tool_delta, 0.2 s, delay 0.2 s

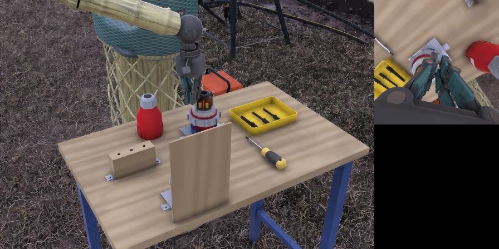R 1 745 1317, 3 100 0, -90 3 44, 7. Base. Camera 913, -1 54 84, 100 2 0

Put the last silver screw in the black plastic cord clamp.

R501502500500500508493 B500500500
